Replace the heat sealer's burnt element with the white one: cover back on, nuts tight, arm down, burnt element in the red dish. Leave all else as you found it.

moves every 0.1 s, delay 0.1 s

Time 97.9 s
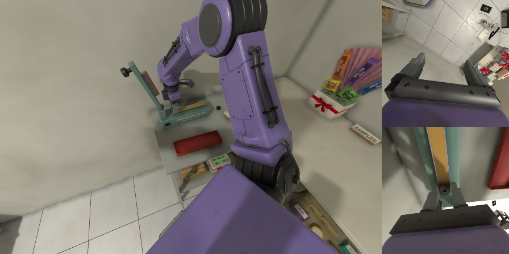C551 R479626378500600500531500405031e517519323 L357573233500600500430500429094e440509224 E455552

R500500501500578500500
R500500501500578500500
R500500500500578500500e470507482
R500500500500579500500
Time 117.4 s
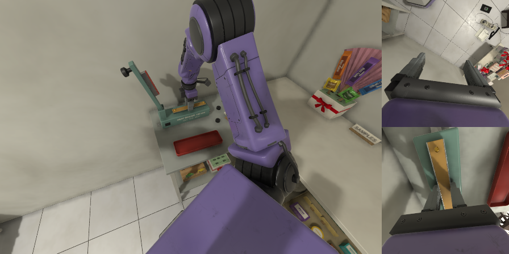C551 R498629385500600500537500407028e513520322 L357572233500600500430500429094e440509224 E455552

R500485500
R500478499
R503474491
R510474476
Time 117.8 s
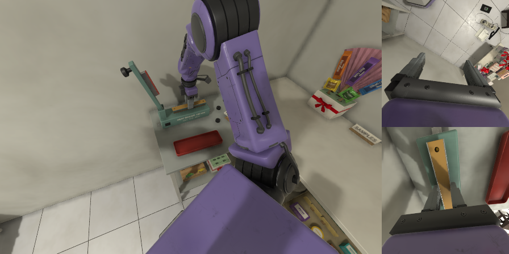C551 R498624385500600500537500407028e513519321 L357572233500600500430500429094e440509224 E455552

R517482459
R522493445
R522513444e507482471
R518536454e500496492
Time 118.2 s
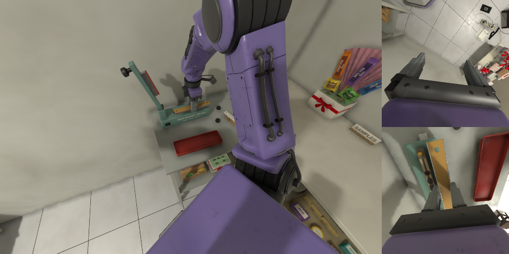C551 R503619373500600501537501407028e517511311 L357572233500600500430500429094e440509224 E455552

R512551470
R506556485
R503550493
R501540497
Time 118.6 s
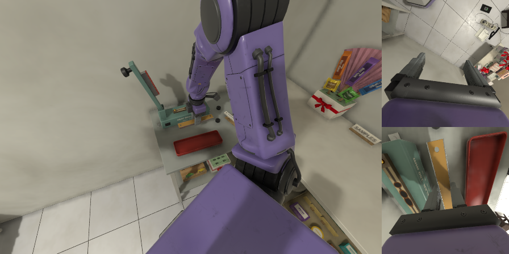C551 R506634364500600500537500407028e517512312 L357572233500600500430500429094e440509224 E455552

R501528498
R500518499
R500511500
hold
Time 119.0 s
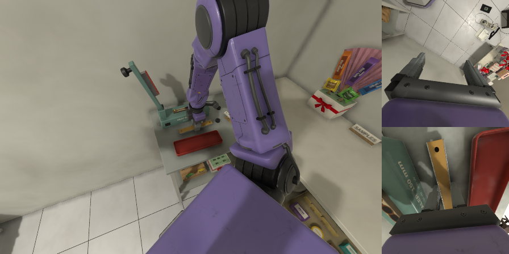C551 R506643363500600500537500407028e515517319 L357572233500600500430500429094e440509224 E455552

hold
hold
hold
R500499500500500500514
R500497500
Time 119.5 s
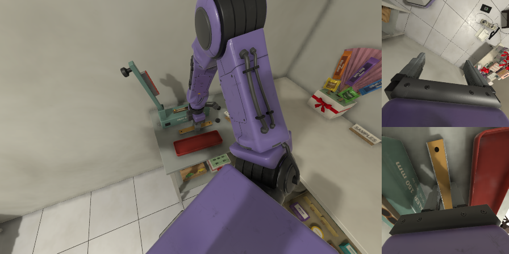C551 R506644363500600500537500407028e515518320 L357572233500600500430500429094e440509224 E455552

R500490500
R500479499
R500462499e504481472
R499446501e506476463
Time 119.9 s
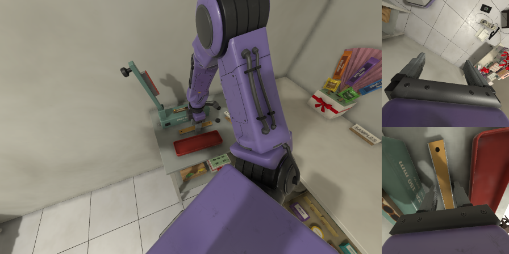C551 R506642363500600500537500407042e515516318 L357572233500600500430500429094e440509224 E455552

R496436510e507478463
R492436523
R484452542
R479473556
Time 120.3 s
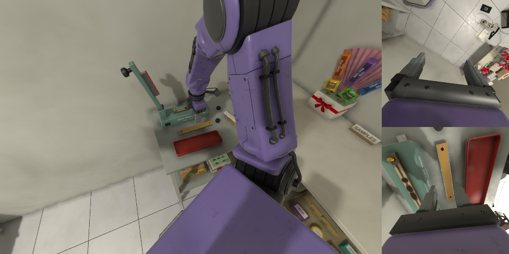C551 R505624366500600500537500407042e518509308 L357573234500600500430500429094e440509224 E455552

R479500556
R483520546
R489530529500501500500
R495530514
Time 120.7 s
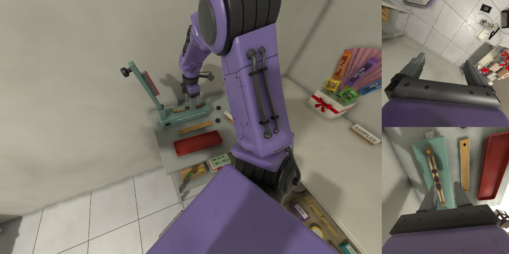C551 R499620381500600500537499407042e516515316 L357572233500600500430500429094e440509224 E455552

R498524505e492513513
R500518501
R500511500
hold
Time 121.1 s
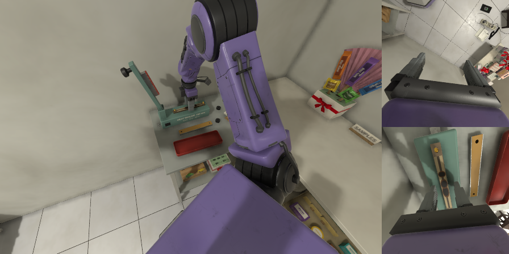C551 R498628385500600500536499407042e513520322 L357572233500600500430500429094e440509224 E455552

R500502500
hold
hold
R500500500500500500468
hold
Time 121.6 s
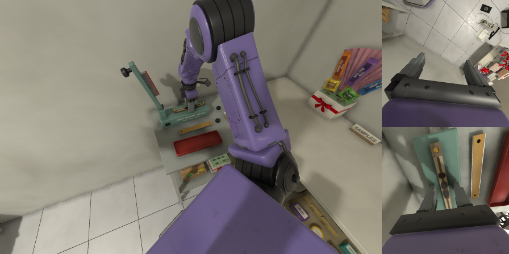C551 R498629385500600500536500407042e513521322 L357573233500600500430500429094e440509224 E455552

hold
hold
R500497500
R500491500500500500492
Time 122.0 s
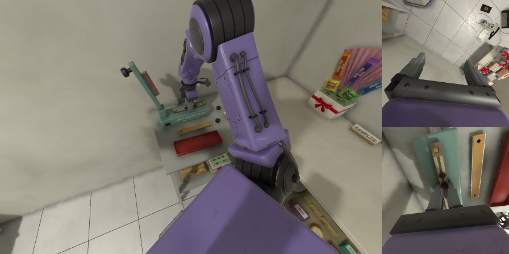C551 R498629385500600500536500407017e513521322 L357573233500600500430500429094e440509224 E455552

R500482500
R500473500
R503469489
R507470470
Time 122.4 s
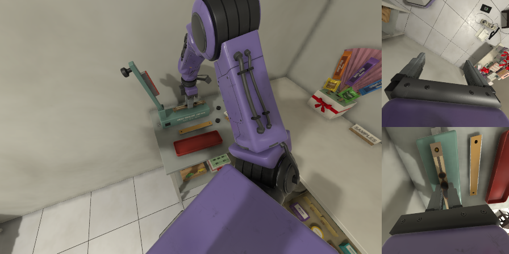C551 R498624385500600500536500407017e514519321 L357573233500600500430500429094e440509224 E455552

R512477448500501500500e508470453
R517486431500502500500e509470444
R519493421
R521498417499502500500
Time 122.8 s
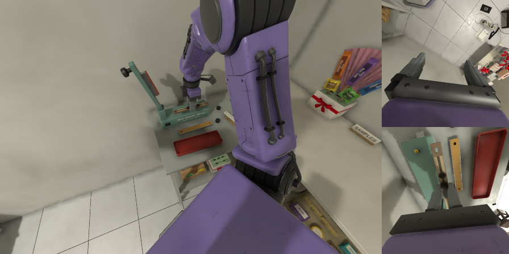C551 R501617370500600501535501406017e516510308 L357573233500600500430500429094e440509224 E455552

R520508420499502499500
R519523427499502499500
R515537443499502499500
R510545463499502500500e494504512
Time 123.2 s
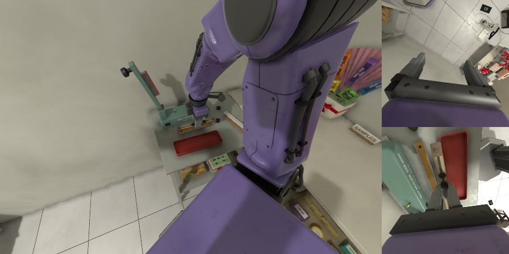C551 R507620346500600501533501406017e520504291 L357572234500600500430500429094e440509224 E455552

R505539482
R503526493
hold
hold
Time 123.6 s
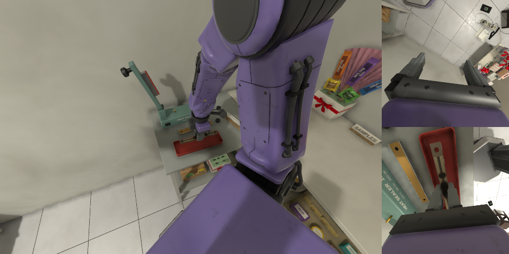C551 R509631339500600500532500405017e519505295 L357572233500600500430500429094e440509224 E455552

hold
hold
hold
R500512501
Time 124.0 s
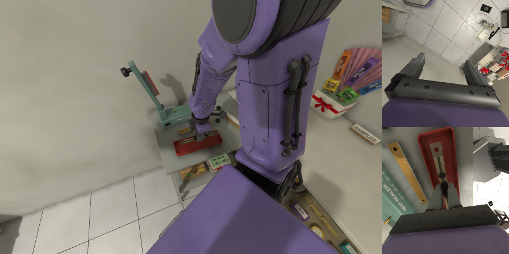C551 R509632339500600500532500405017e519505296 L357572233500600500430500429094e440509224 E455552

R500523501500499500500
R500529501
R500527501
R500521500
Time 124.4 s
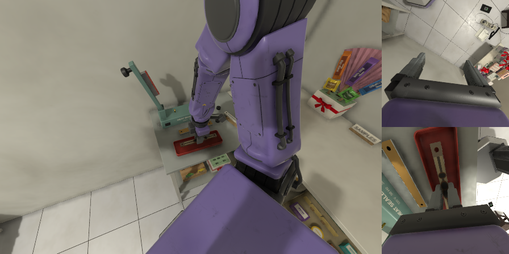C551 R509638339500600500533500405017e517507302 L357572233500600500430500429094e440509224 E455552

R501514499
hold
R500503500
hold
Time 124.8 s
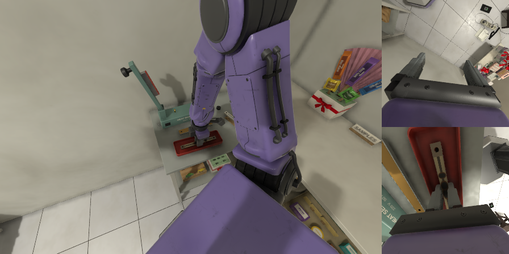C551 R509643339500600500533500405017e516510308 L357572233500600500430500429094e440509224 E455552

hold
hold
hold
R500499500500500500521
R500498500
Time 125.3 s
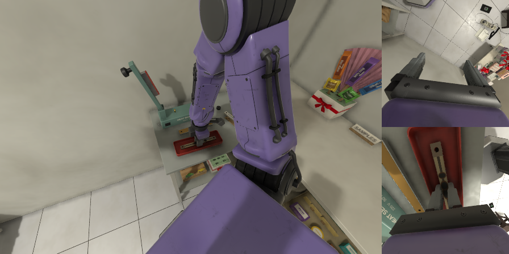C551 R509643339500600500533500405017e516510308 L357572233500600500430500429094e440509224 E455552

R500493500
R500487500
R500480499
R502474500500502500500
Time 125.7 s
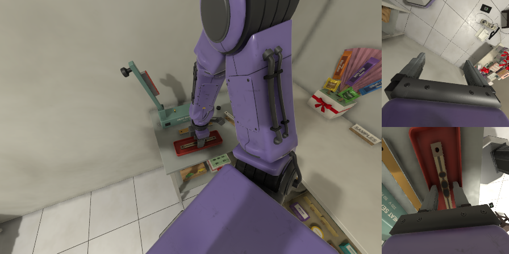C551 R509641339500600500533500405038e517509307 L357572233500600500430500429094e440509224 E455552

R509464505500513500500
R520457512500526500500e505487459
R537463522500536500500
R552476531500540500500
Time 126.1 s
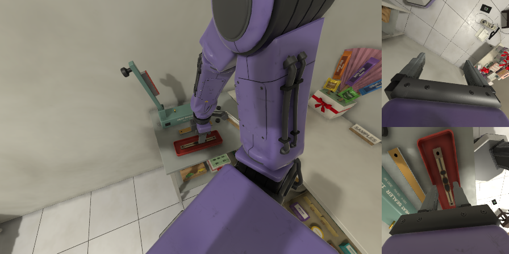C551 R511631341500600500522500403038e519505297 L357572233500600500430500429094e440509224 E455552

R562489537500541500500
R568497541499540500500
R570500542500540499500e509510540
R572500542500540499500e510513543
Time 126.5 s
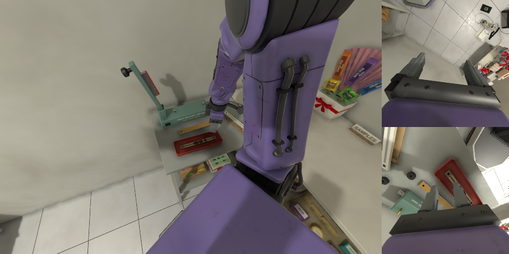C551 R528625351499600500479500402038e522505299 L357572233500600500430500429094e440509224 E455552

R572500541500540498500
R570501540500539498500
R560506534500535498500
R547510526500529499500
